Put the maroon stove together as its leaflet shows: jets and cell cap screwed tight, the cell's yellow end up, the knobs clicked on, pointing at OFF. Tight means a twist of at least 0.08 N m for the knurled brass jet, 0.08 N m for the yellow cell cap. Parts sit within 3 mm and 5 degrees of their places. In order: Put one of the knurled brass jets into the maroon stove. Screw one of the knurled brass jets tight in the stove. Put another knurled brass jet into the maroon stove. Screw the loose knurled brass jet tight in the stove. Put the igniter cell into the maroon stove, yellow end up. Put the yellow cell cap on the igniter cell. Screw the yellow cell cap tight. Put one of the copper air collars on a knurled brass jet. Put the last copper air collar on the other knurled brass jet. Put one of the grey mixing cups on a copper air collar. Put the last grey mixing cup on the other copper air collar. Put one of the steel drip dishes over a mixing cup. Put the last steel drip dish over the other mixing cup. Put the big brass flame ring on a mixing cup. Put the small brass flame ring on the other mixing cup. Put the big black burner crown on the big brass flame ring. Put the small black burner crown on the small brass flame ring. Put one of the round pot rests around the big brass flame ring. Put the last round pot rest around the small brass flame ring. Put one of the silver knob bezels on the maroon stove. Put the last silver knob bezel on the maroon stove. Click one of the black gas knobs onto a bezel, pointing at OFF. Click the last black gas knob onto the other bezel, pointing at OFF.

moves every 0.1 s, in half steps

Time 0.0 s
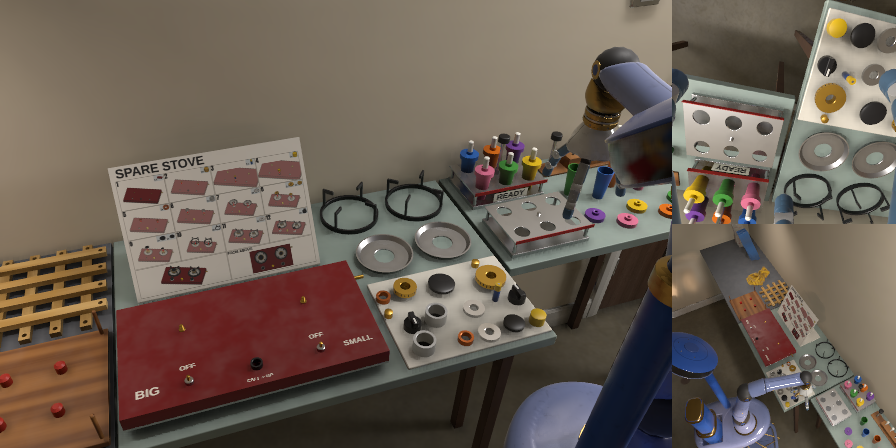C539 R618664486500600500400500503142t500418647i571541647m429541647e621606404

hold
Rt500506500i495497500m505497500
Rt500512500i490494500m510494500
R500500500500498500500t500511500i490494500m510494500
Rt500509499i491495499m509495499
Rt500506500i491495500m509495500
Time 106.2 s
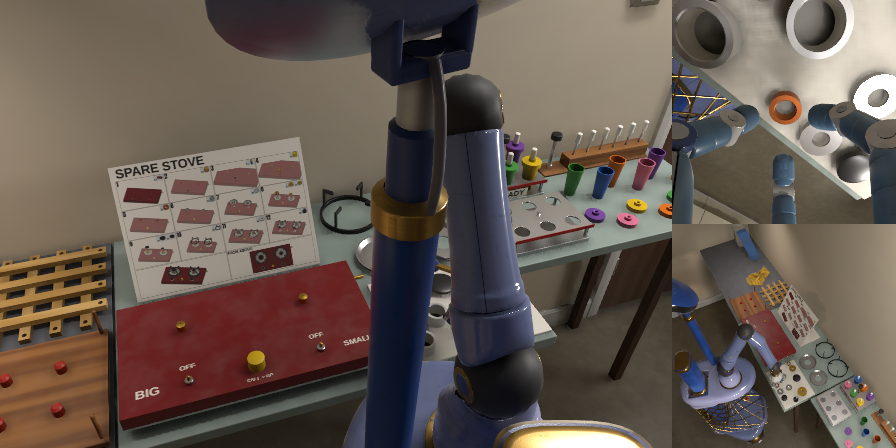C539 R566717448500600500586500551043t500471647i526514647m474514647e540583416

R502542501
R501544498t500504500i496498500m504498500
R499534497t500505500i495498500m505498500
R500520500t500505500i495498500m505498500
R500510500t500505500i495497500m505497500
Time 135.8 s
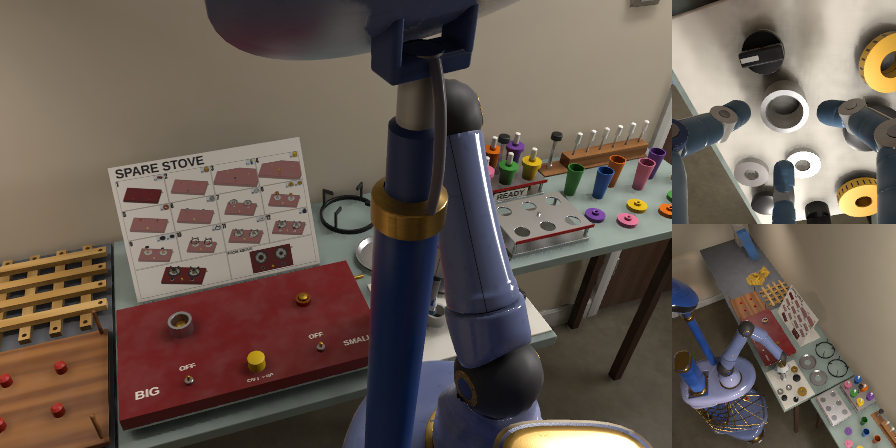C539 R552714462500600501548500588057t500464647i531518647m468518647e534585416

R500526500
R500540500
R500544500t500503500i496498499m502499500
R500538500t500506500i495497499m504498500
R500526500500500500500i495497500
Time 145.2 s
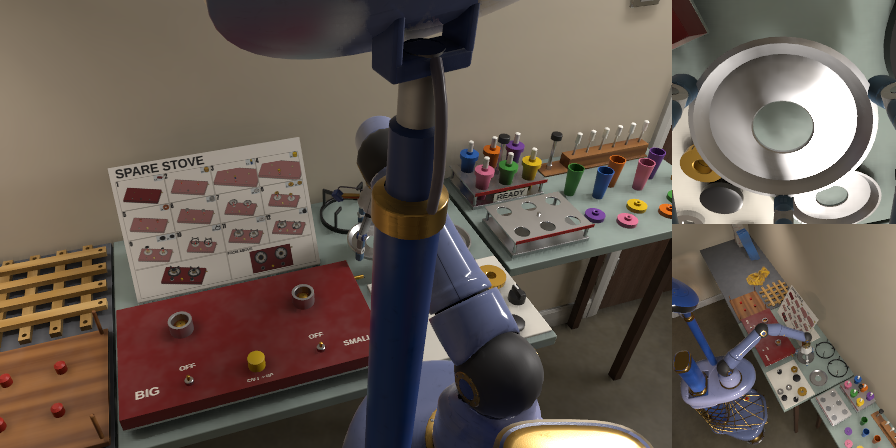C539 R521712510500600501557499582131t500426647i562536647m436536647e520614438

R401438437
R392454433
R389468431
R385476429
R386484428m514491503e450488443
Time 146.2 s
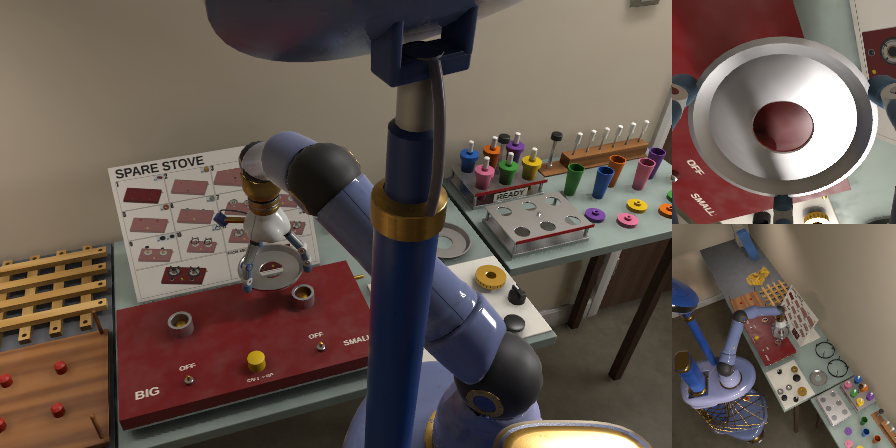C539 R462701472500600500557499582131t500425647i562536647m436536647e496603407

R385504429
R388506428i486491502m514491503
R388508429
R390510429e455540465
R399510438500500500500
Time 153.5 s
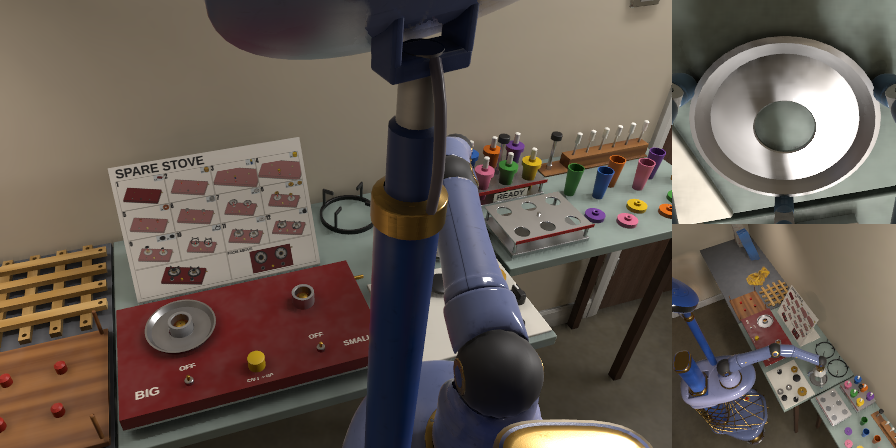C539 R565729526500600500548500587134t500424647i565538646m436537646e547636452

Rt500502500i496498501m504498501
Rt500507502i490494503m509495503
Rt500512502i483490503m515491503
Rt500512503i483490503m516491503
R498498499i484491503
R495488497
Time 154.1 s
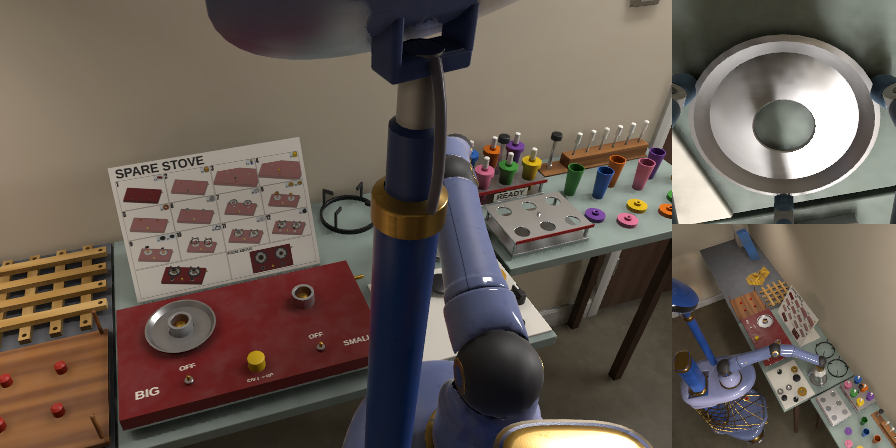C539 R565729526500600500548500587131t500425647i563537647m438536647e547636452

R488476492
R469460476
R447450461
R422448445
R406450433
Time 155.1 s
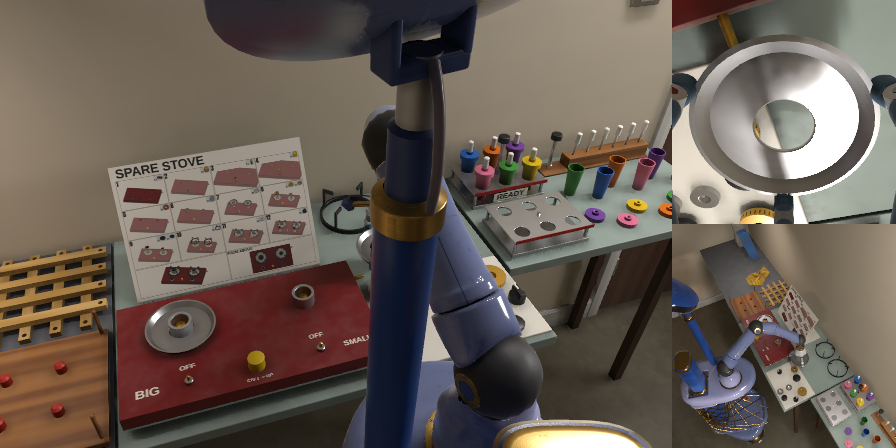C539 R525709497500600501548499588131t500425647i563537647m438536647e521603430

R393472422
R390476423
R391480421
R391484421
R395486423
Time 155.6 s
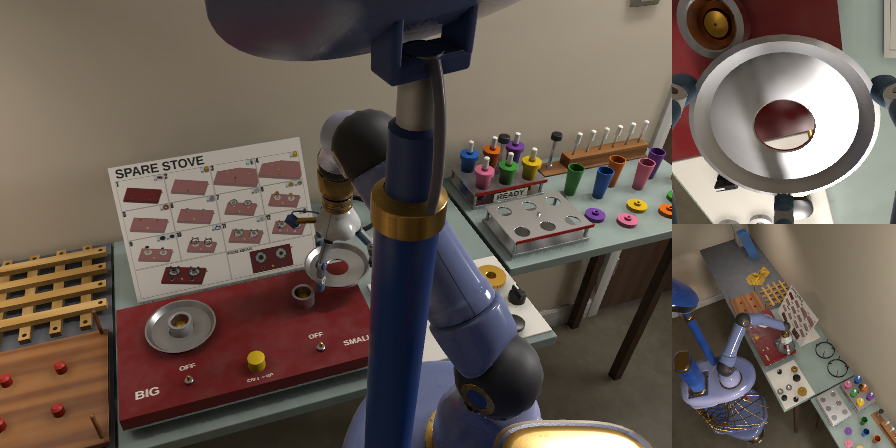C539 R497703476500600501548499588131t500425647i563537647m438536647e510593412

R406494433e462492449
R423500443
R446506461
R469510476
R486508491
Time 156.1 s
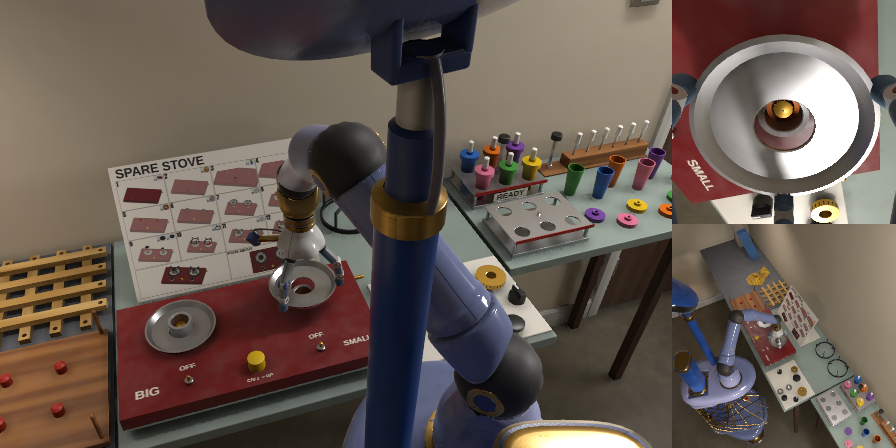C539 R482705465500600500548500588131t500425647i563537647m438536647e504593403

hold
hold
hold
R502508501
R503518499
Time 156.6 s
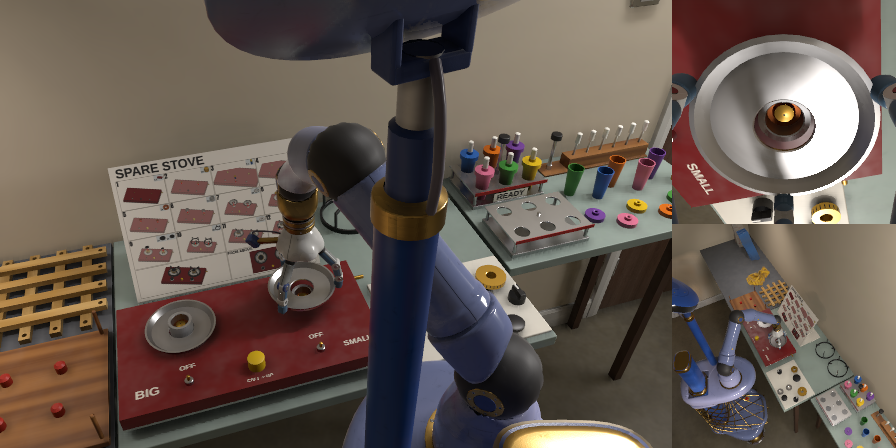C539 R482706465500600500548500588131t500425647i563537647m438536647e503593403

R503526499
R500526500
R500526500
R500524500
R500522500
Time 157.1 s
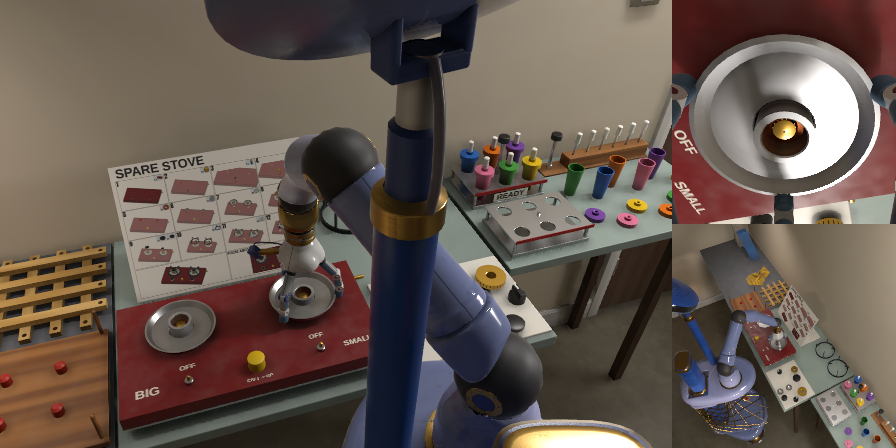C539 R482713465500600500548500588131t500425647i563537647m438536647e501596406

R500518500
R502510501
hold
R501500498
Rt499512502i485490503
hold
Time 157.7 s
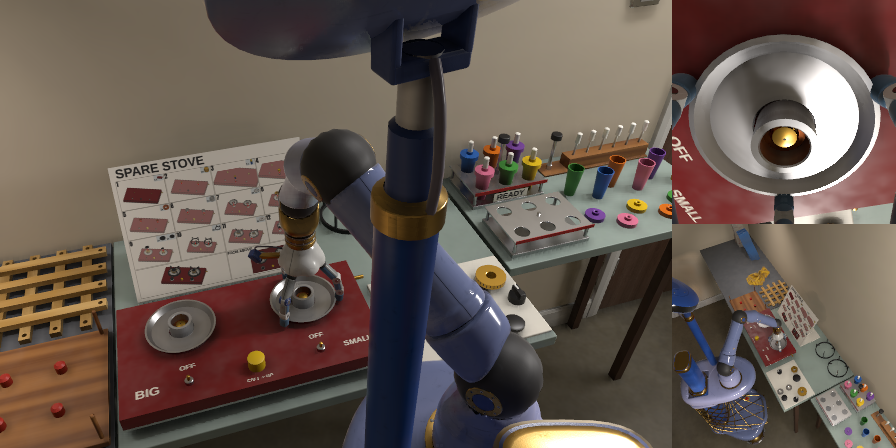C539 R482715465500600500548500588131t500425647i564537647m438536647e501597407

R500500500
Rt499506501i492495502m507496502
Rt500500501i500501500m500499500
Rt500499500i501501500m499500500
Rt500499500i501501500m499501500
Rt500498500i501501500m499501500
R500498500t500498500i502501500m498501500
R502490501t500495500i505503500m494503500
R506478501m494503500
R522466504t500498500
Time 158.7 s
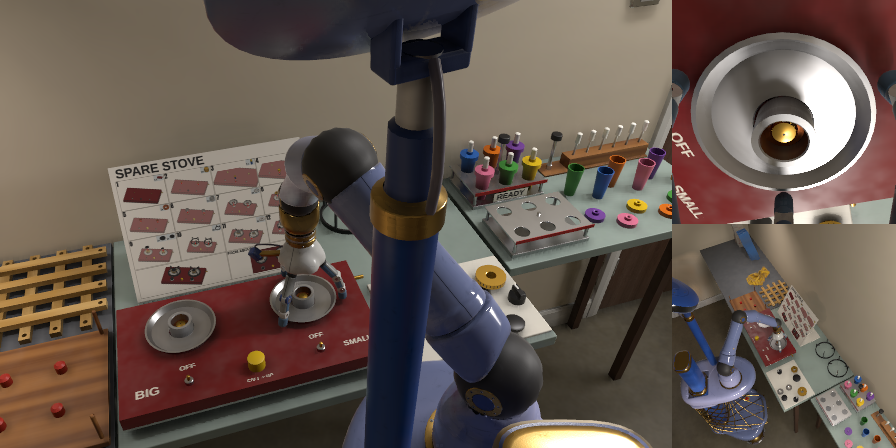C539 R483713465500600500548500588142t500418647i570541646m430540647e502596406

R548456512m499501500
R582456519
R611466527
R628480530t500506500i495497500m505497500
R632492530t500511500i490494500m510495500e549490528
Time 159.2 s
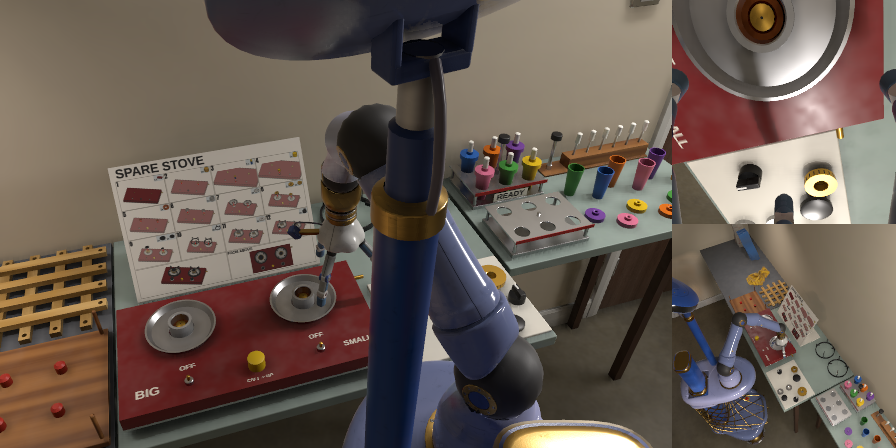C539 R505704471499600500548500588142t500419647i570540647m431540647e514589408

R632502530t500511500i490494500m510494500
R634508531t500509499i491494499m509495499
R634512531t500506500i490494500m509495500
R634514531t500505500i490494500m510494500
R632516530t500506500i489494500m510494500
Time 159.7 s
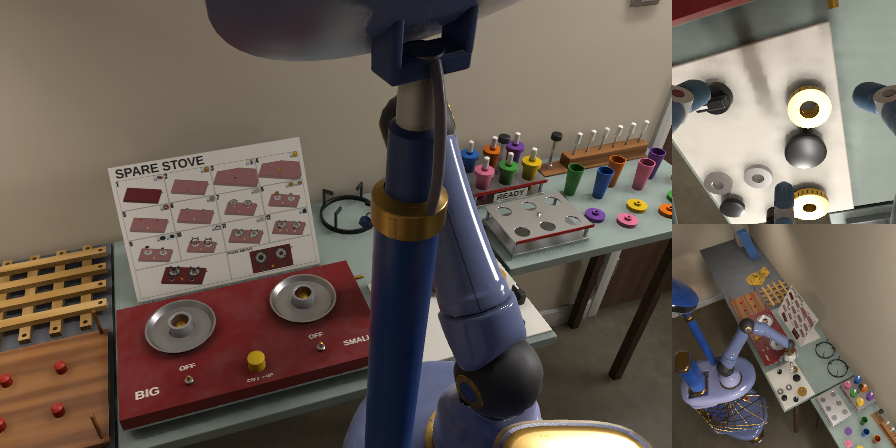C539 R540706479499600500548500588110t500434647i553530647m446531647e527589419

R632520530t500507500i490494500m510494500
R632522530t500508500i491495500m509494500
R632524530t500508500i496498500m504498500e560534551
R622522528t500508500i497498500m504498500e558536546
R606520524t500509500e555534538
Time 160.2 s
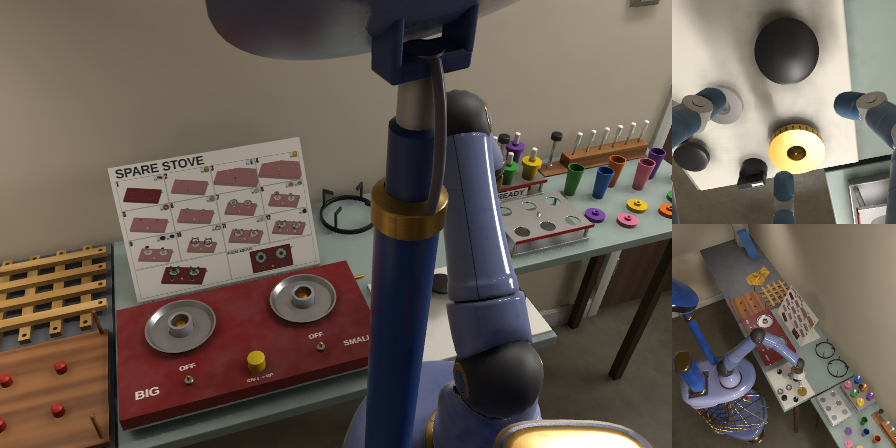C539 R574712487500600499548501588086t500446647i543524647m457525647e543597432

R583516517t500499500i496498500m504498500e545528526
R557512512t500503500i491495499m509495499e532520517
R530506508t500503500i499500500m500499500e515510510
R512502503t500506499i497498499m504498499e505504503
R502500501t500502499i504502500m496502500
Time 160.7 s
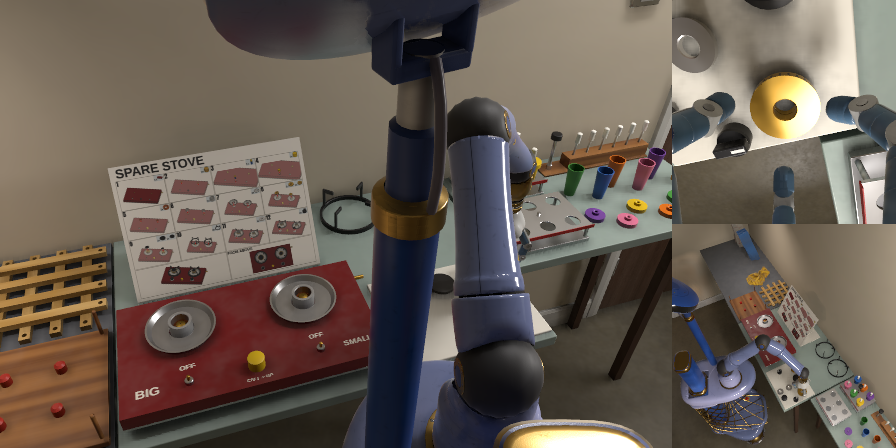C539 R587715490500600499548500588074t500452647i538522646m462522646e551602437

Ri503502500m497502500
hold
hold
R500512500
R499526502
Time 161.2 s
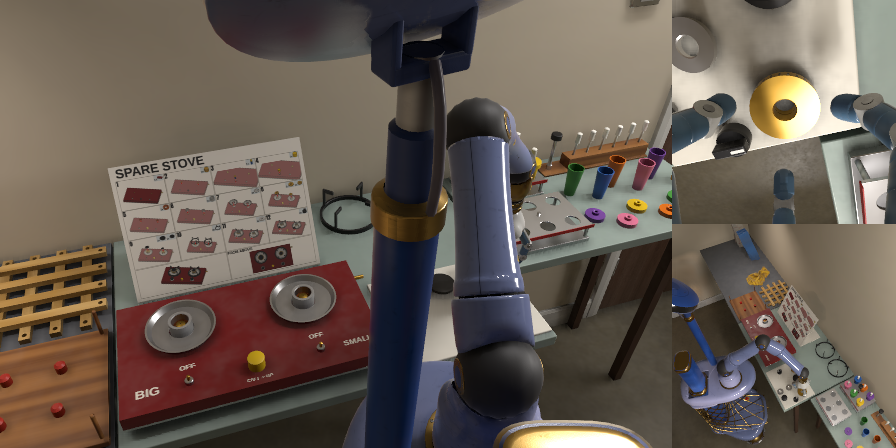C539 R587715490500600500548500588078t500453646i540523646m460523646e551602437

R499540502
R500546500t500503500i498498500m502499500
R501540498502500501500t500505500i496497500m504498500
R500526500
R500512500t500505500i496498500m504498500
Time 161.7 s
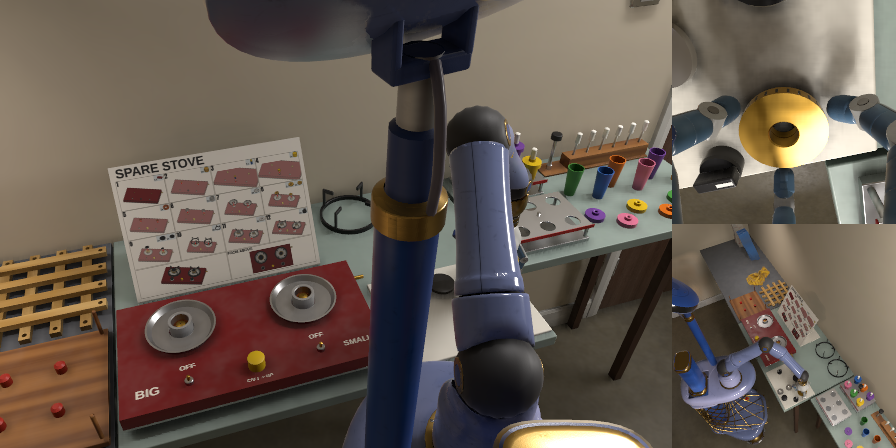C539 R587725491500600500548500588071t500457646i537521646m462522646e553607441

Rt500504500i496498500m504498500
Rt500504500i496498500m504497500
Rt500499500i496498500m504497500
Rt500501500i498499500m502499500
Rt500506499i493496498m507496498
Rt500511498i488493497m512493497
Rt500512498i486492496m514492496
R498498499
R492488498
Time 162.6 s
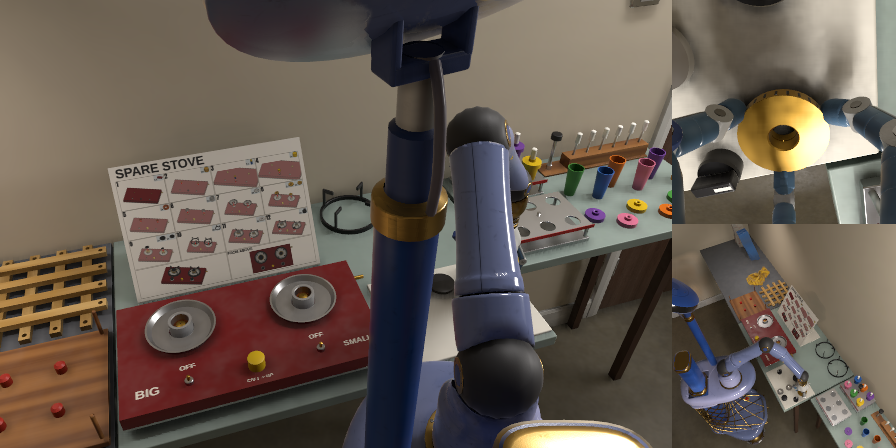C539 R587726490500600500548500588062t500461646i533519646m466520646e553608441

R480476495
R453464486
R423458481
R395458474
R379460471e425458453
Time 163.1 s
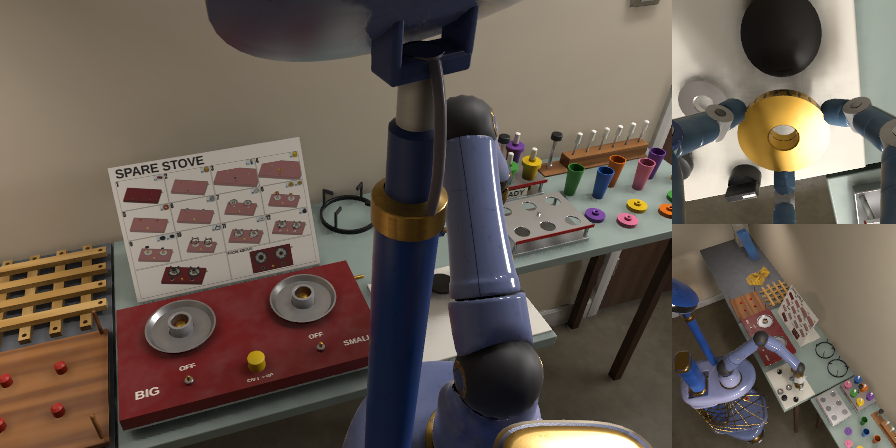C539 R572717487500600501548499588062t500461646i533519646m466520646e543599433

R370464466
R366468465
R368472465
R367474467
R365476466497500501500
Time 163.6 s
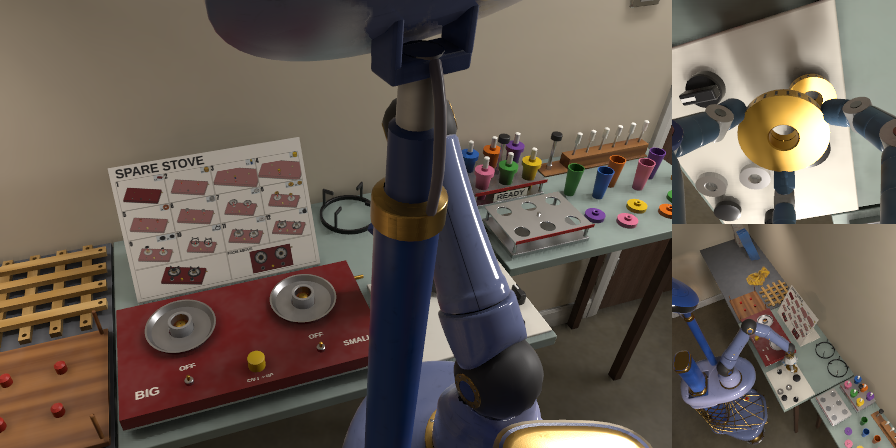C539 R537709478500600501548499588062t500461646i533519646m466520646e526590419

R365476466
R366476465e442494450
R368478465e444498451
R365478466e450502456
R367480467500500500500
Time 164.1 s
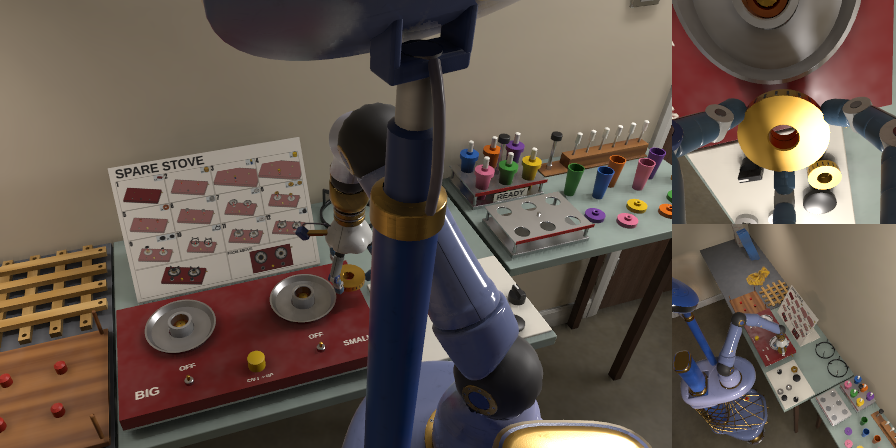C539 R502703468500600500548500588062t500461646i533519646m466520646e511588406

R368480465
R366482465
R365482466
R365482466
R365482466
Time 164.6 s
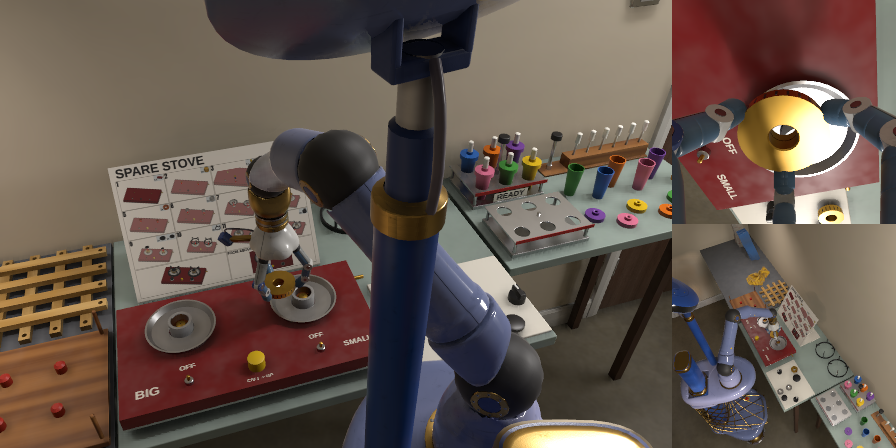C539 R467699459500600500548500588062t500461646i533519646m466520646e499593397

R368482465500500500500
R366482465e446548483
R368484465e446556487
R381486470
R400488477
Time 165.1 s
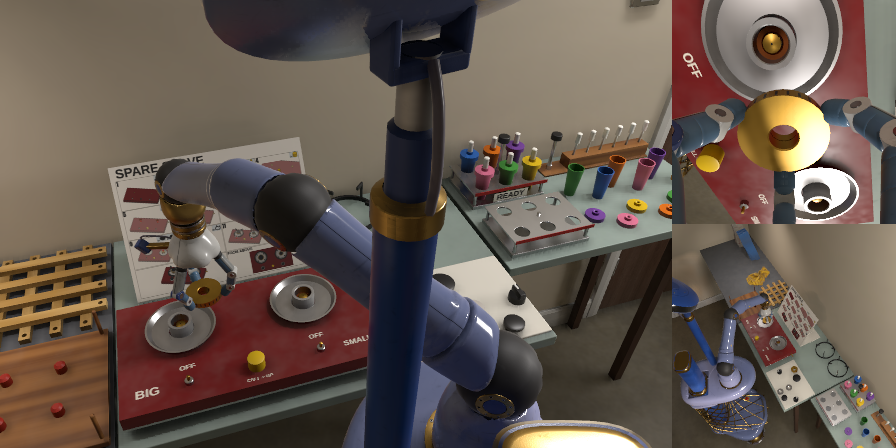C539 R435695450501600500548499588062t500461646i533519646m466520646e486606393

R429492481
R456494490
R479496497
hold
R500498500
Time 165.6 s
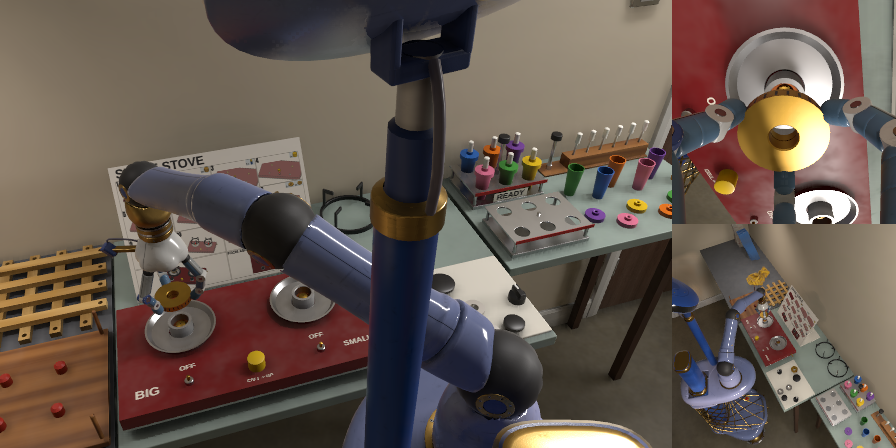C539 R422694446500600500548500588062t500461646i533519646m466520646e482613395

hold
R500500500
R502510501
R502524501t500511497i487491496m513491496
R502542501
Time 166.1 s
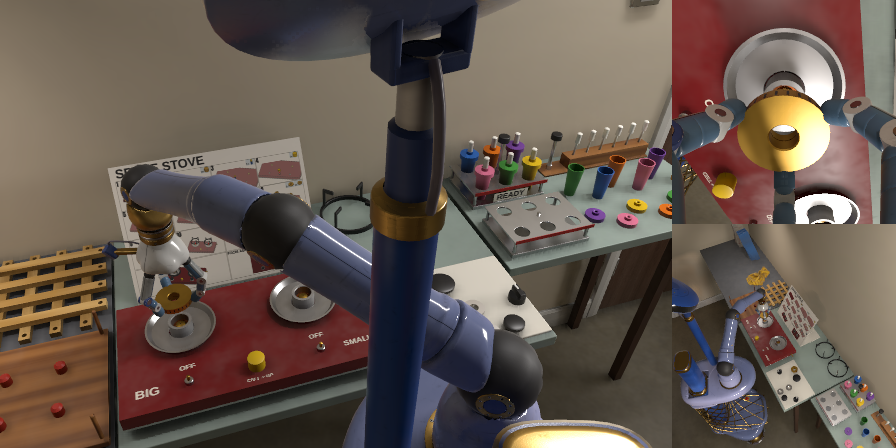C539 R422696446500600500548500588062t500461646i533519646m466520646e482613395

R500556500
R501552498
R501538498
R502526501
R502518501
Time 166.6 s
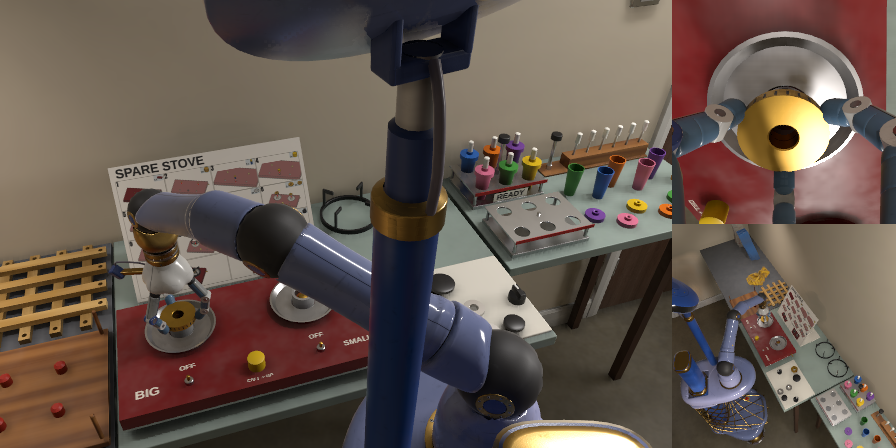C539 R422708446500600500548500588062t500461646i534519646m466520646e480618396

hold
hold
hold
hold
R500500500t500506499i494496499m506495499
Rt500501500i499500500m501500500
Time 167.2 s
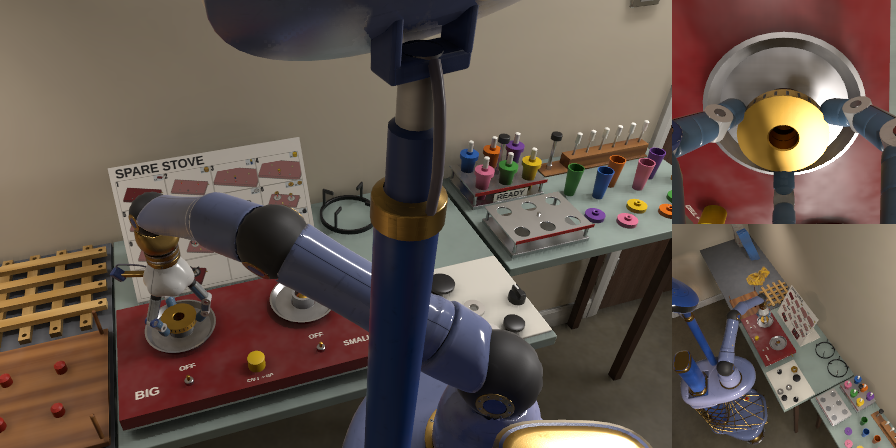C539 R422709446500600500548500588062t500460646i534519646m466520646e480618396

Rt500499500i501500500m499501500
R500496500t500498500i501501500m499501500
R500486500t500498500i502501500m498501500
R504472502t500497500i502501500m498501500
R520456505500504500500t500494500i506503500m495503500
R542446514500506500500t500495500
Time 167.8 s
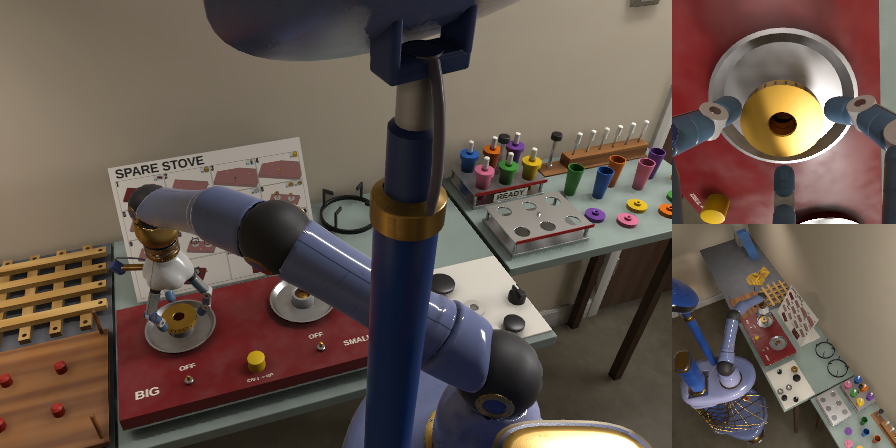C539 R422705447500600500548500588069t500457646i536521646m463521647e481615395

R576454523500512500500
R602468531500516500500t500503500i497499500m503498500e541436493
R620484537498520499500t500505500e541444498
R623496539498520499500t500505500i496498500m504497500
R627506541499522497500t500505500i496498500m504497500
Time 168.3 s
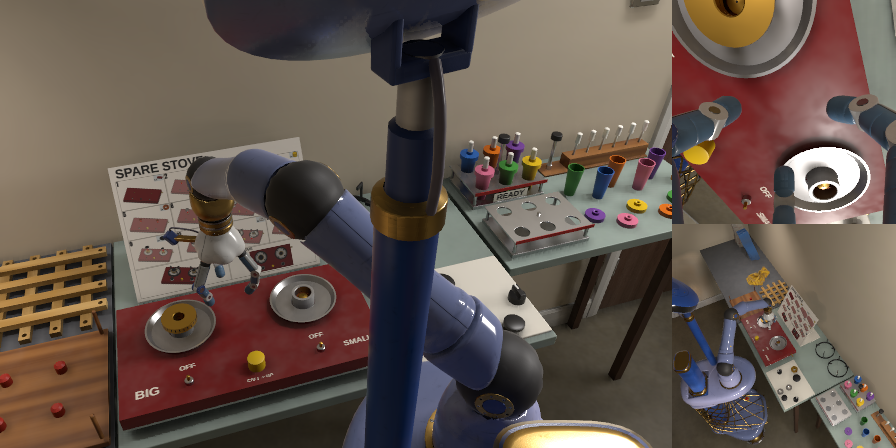C539 R446697454499600500560501580071t500456646i538522646m463522647e492599395

R627512541501522498500t500503500i496498500m504498500
R625516540501520498500t500506499i491495498m509495498
R623518539498520499500t500501500i499499500m502499500
R623520539498520499500m499501500
R623520539501520498500
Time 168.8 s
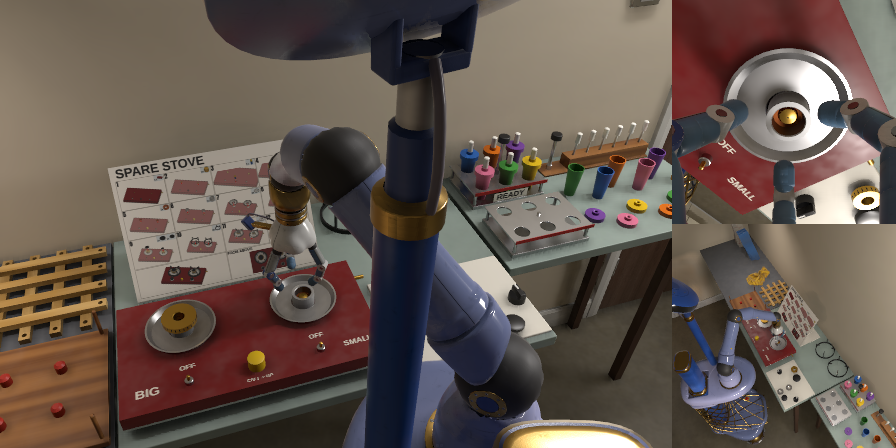C539 R481701466499600500575501566059t500461646i532519646m468518646e502593402

R623522539501520498500e527500535
R621524538501520498500
R621528538501520498500
R622528536500520500500
R621528538500520500500
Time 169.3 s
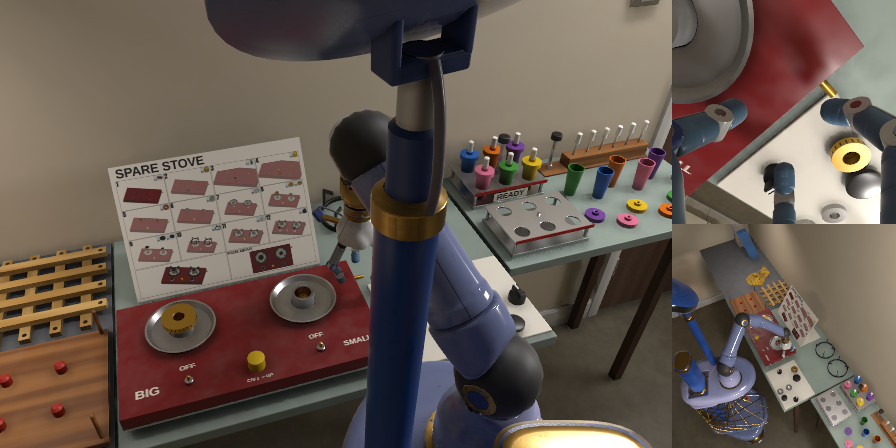C539 R513708477499600500586500552062t500461646i534519646m467520646e511594413

R620528537500520500500
R606526533501518498500
R586522528501514498500
R559516520501510498500
R539508512500506500500
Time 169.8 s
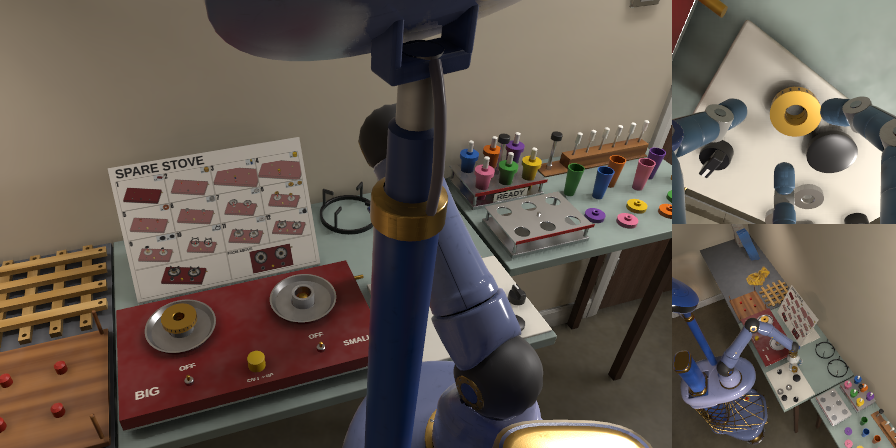C539 R538714485500600500592500539062t500461646i534519646m467520646e520598425

R517504506
hold
hold
hold
R501512498
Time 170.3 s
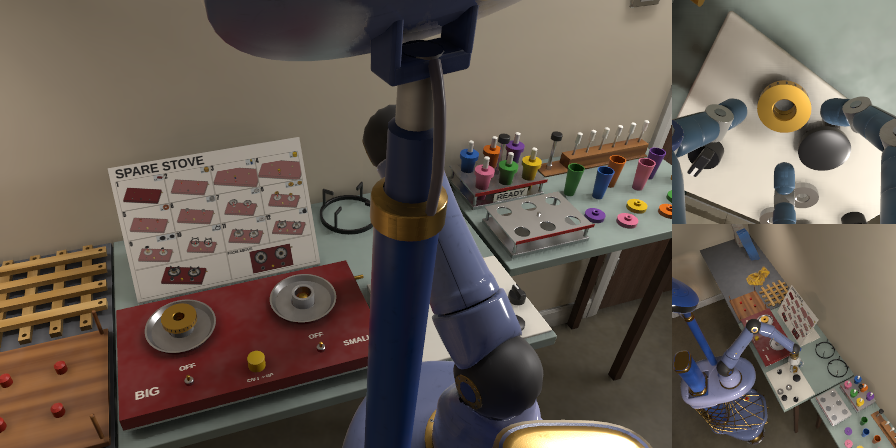C539 R541715486500600500592500538062t500461646i534519646m467520646e521599427

R498526499
R498540499e490522515
R500544500t500503500i498499500m502499500
R500538500t500505500i496498500m504497500
R500526500
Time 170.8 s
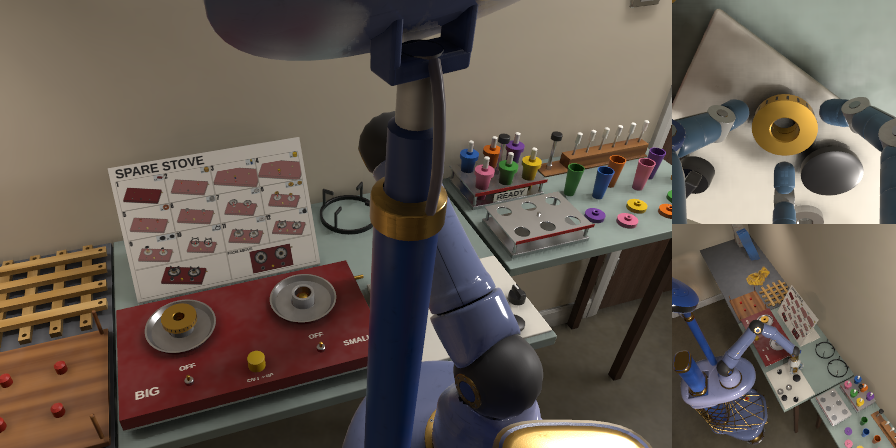C539 R540724486500600500592500538058t500463646i532519646m468519646e520604431

Rt500505500i496498500m504498500
Rt500505500i496498500m504498500
Rt500505500i496498500m504498500
Rt500499500i496498500m499500500
Rt500503499i497498499m503498499
Rt500507498i492495497m509495497
Rt500512496i487493495m515492495
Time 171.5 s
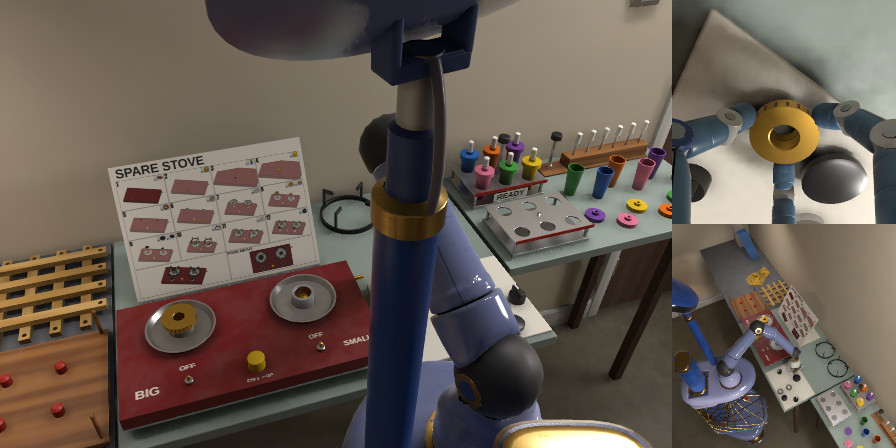C539 R540725486500600500592500538048t500469646i528516646m472516646e520605431

R500500500i487493495
R500498500i487493495
R498488499m513492495
R491472496
R468454489
